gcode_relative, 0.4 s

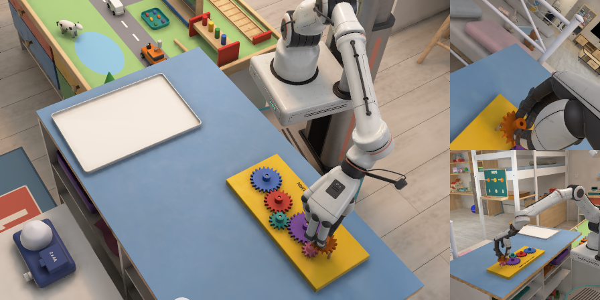R 319 697 100, 1 3 -100, 93 37 2, 13, tips 22 51 176, 34 88 178, 9 82 178, -14 61 79, -31 59 72. Camera 949 1374 1455, -28 -58 -77, -93 37 5

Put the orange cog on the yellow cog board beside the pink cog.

G91 G1 X-11.7 Y21.9 Z-9.4 A0.0 B0.0 C0.0 S0.0
M100 (thumb) 0.9 0.0 -0.5
M100 (index) -0.7 -1.0 -1.0
M100 (middle) 0.0 -0.6 -1.1
